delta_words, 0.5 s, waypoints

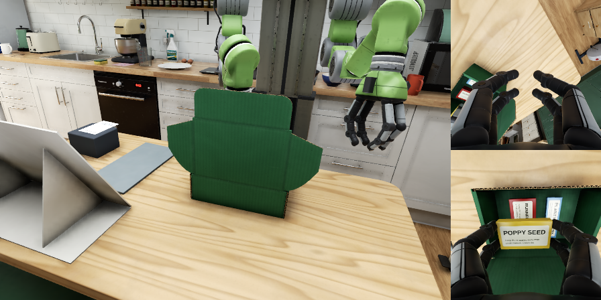R 34 336 672, 0 100 0, 96 0 -29, 84, tips 19 -52 147, 18 48 147, -18 48 147, -18 -52 147. L 322 241 558, -7 98 -20, 45 -14 -88, 23, tips 18 20 146, 18 -20 147, -18 -20 147, -18 20 147. Base. Camera 1309, 1 44 90, 100 -3 0

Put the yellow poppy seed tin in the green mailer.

R left 3 down 70 away 2 tipaway 0 close 15t500514500i500475498m500475498r500529498 L right 0 open 1i500500500m500500500r500500500 B500500500
